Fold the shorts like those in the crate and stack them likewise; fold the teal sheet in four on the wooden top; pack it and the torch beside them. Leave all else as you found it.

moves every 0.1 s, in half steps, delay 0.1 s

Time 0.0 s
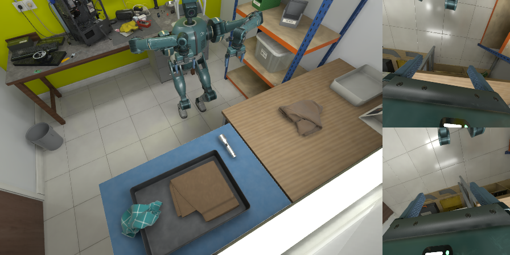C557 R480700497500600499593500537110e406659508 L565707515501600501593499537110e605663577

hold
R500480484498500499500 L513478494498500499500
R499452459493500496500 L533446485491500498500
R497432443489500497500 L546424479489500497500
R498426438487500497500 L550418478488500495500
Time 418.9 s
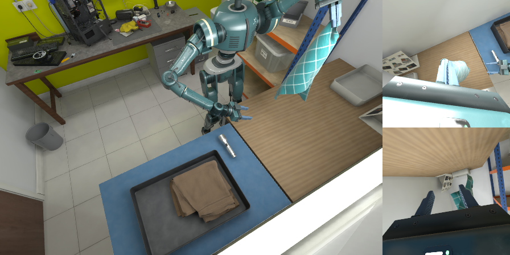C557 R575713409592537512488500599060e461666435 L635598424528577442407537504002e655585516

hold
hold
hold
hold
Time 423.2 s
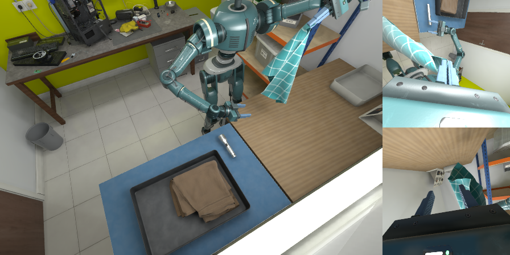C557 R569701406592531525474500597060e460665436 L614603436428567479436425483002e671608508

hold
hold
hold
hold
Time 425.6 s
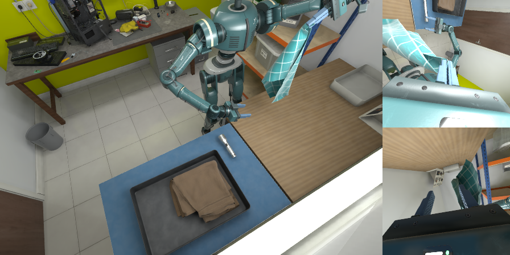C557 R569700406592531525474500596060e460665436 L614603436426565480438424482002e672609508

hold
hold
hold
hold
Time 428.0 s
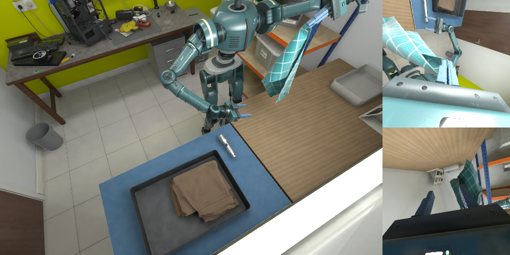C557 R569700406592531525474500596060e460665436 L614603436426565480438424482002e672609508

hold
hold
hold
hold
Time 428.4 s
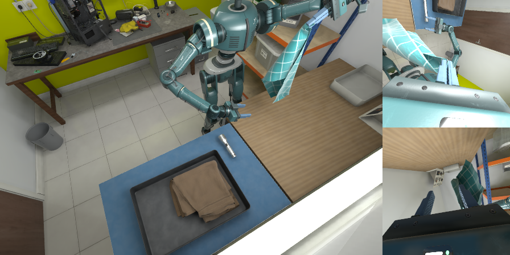C557 R569700406592531525474500596060e460665436 L614603436426565480438424482002e672609508

hold
hold
hold
hold
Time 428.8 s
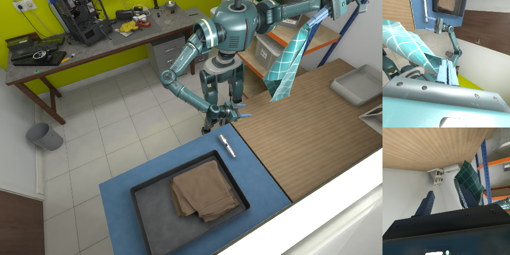C557 R569700406592531525474500596060e460665436 L614603436426565480438424482002e672609508

hold
hold
hold
hold
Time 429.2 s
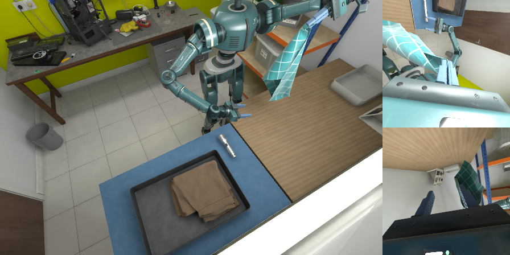C557 R569700406592531525474500596060e460665436 L614603436426565480438424482002e672609508

hold
hold
hold
hold
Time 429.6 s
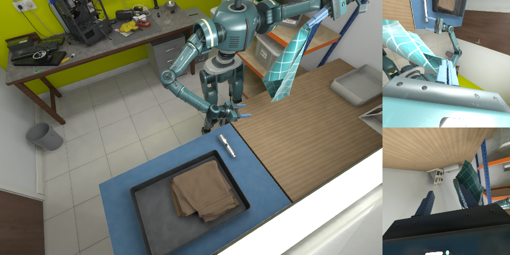C557 R569700406592531525474500596060e460665436 L614603436426565480438424482002e672609508

hold
hold
hold
hold
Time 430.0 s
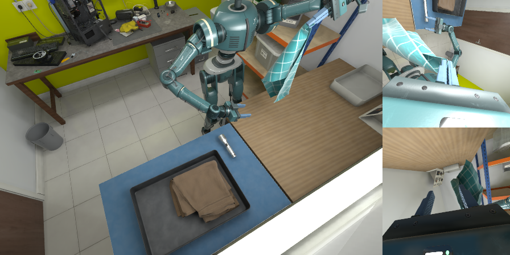C557 R569700406592531525474500596060e460665436 L614603436426565480438424482002e672609508

hold
R541498514502492493500e529534492
R582496527504486484497e560562484
R601498535507484481500e578568481
R600496533507484481500e585564485
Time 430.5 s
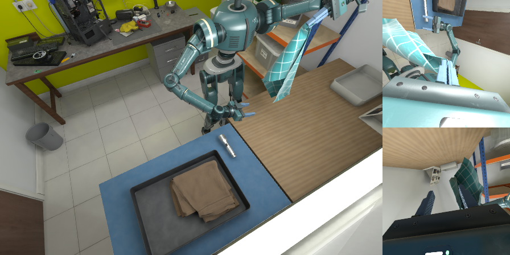C557 R578700409592526531468500595057e466672434 L614603436426565480438424482002e672609508

R598496533505484482500e590558488
R590496531506484484500
R555498518504490491500
R521498507501498498497
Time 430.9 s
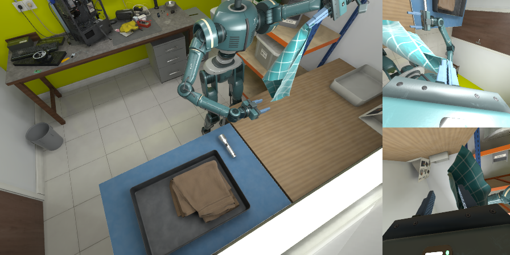C557 R598699416590512543457500590057e485684431 L614603436426565480438424482002e672609508

hold
R498500499500500500500
hold
R500500500
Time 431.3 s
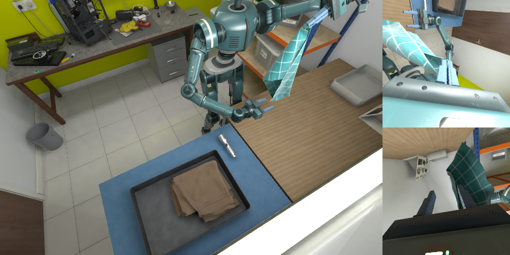C557 R601699416589511544456500590054e487685431 L614603436426565480438424482002e672609508

hold
hold
hold
hold
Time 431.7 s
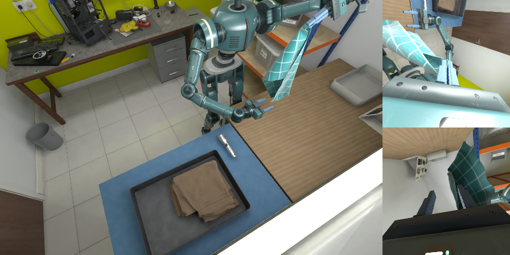C557 R601699416589511544456500590054e487685431 L614603436426565480438424482002e672609508

hold
hold
hold
hold
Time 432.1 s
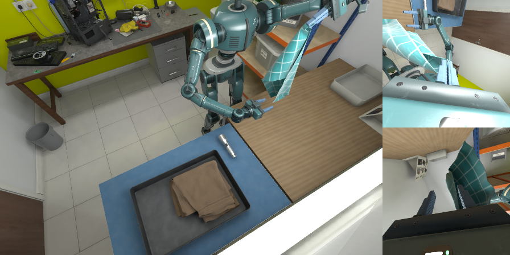C557 R601699416589511544456500590054e487685431 L614603436426565480438424482002e672609508

hold
hold
hold
hold
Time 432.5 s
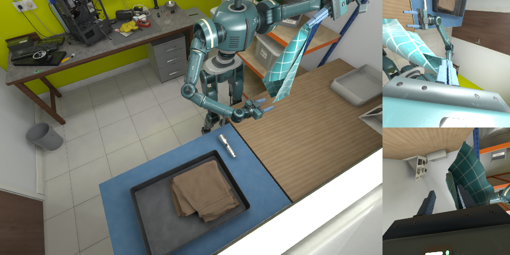C557 R601699416589511544456500590054e487685431 L614603436426565480438424482002e672609508

hold
hold
hold
hold
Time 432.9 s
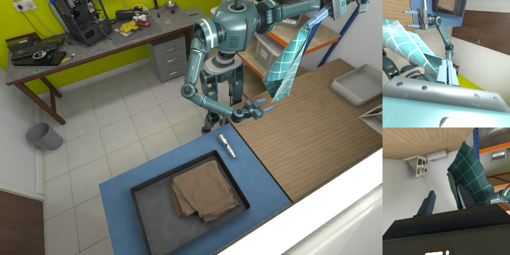C557 R601699416589511544456500590054e487685431 L614603436426565480438424482002e672609508

hold
hold
R520502511500498500500
R539502520500496500497
R549504526500496500500
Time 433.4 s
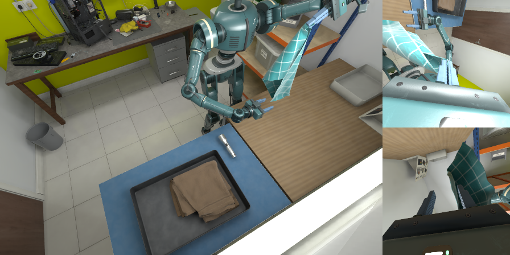C557 R602699417589511545455500589054e488685431 L614603436426565480438424482002e672609508

R547504527500496500496
R544502525500496500500e538502494
R541502522500496500500e536500494
R529502515
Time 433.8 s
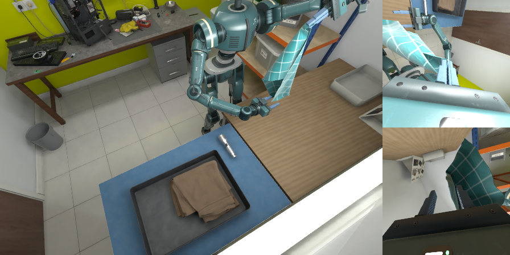C557 R612700423587510548452500588050e497687430 L614603436426565480438424482002e672609508

hold
hold
R498500501500500500460
R498500501500500500460
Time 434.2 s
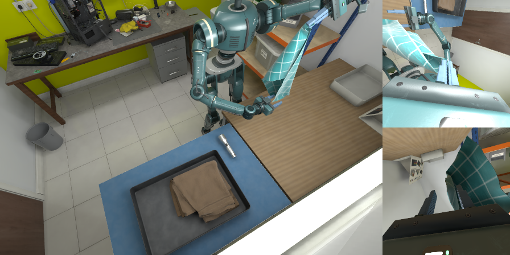C557 R616700425587510548451500587050e500687430 L614603436426565480438424482002e672609508

R500500500500500500460
R500500500500500500465
hold
hold
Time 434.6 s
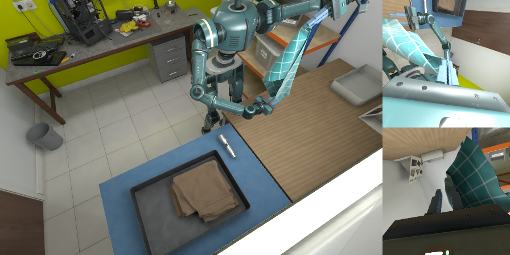C557 R616700425587510549451500587018e500687430 L614603436426565480438424482002e672609508

hold
hold
hold
hold
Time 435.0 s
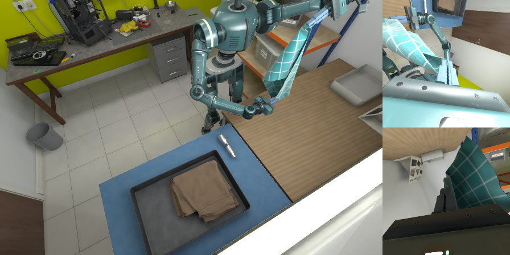C557 R616700425587510549451500587002e500687430 L614603436426565480438424482002e672609508

hold
hold
hold
R492490492494502508500 L514514498503484497500
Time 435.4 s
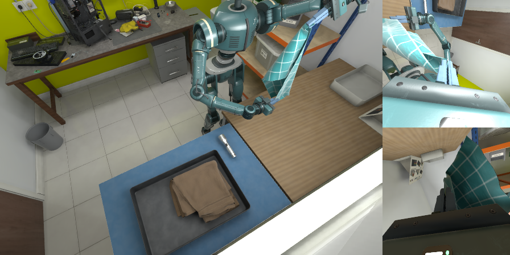C557 R616700425587510549451500587002e500687430 L614603436426565480438424482002e672609508

R482478486486504516500 L529530498507470494500
R479470485482506519500 L535536499508464492500
R479472485484506517500 L535536499510464491500
R477472484484504517500 L535536499510464491500
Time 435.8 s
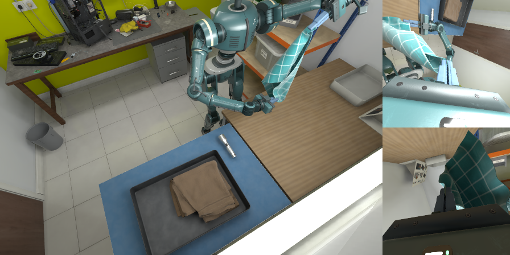C557 R613696423587522545454502589002e495681426 L619608436433568470439427469002e675610513

R477474484484504519500 L535536499510466491500e513498538
R479472483484504519500e480438479 L535536499508466490500e508494535
R479472483484506519500 L535536501508464490500e507494531
R477472484482506519500 L537536500510464491500e506494529
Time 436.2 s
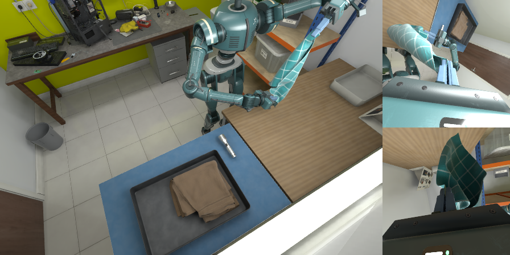C557 R608690419584538538456507590002e490669422 L626616436447575459445434449002e678610521

R477472484482504519500 L537536500510464491500e504496524
R477472484484504519500 L535536501510464491500e503498520
R477472484484504519500 L536538503510466491500e503496518
R476470482484506519500 L536536503510466491500
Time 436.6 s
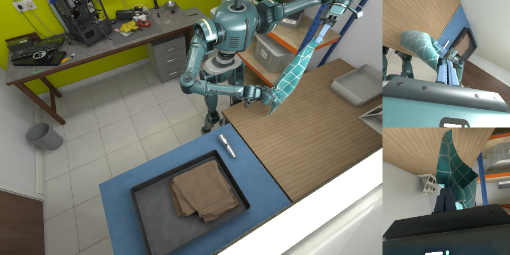C557 R603684416579554529458512590002e487657419 L634624436464581453457441432002e679609527

R479470483484506519500 L536536503508464492500
R477470484482504519500 L536536503508464490500
R476470482482504519500 L538536502509464489500
R476470482484506517500 L536534503510464491500
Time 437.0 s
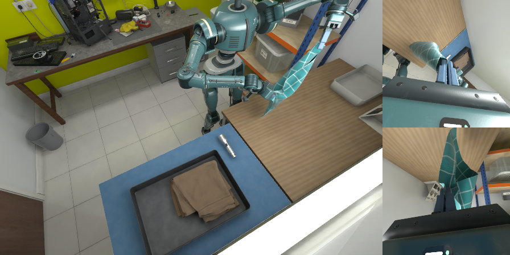C557 R598678412571568519460517590002e486647418 L642632437483585451473448419002e679608530

R476470482484506517500 L536536505510464491500
R476472482484504519500 L535536505510466491500e494490502
R477470484482504519500 L536534505508466492500e494488500
R476468482482504519500 L536534505508464492500e495490495
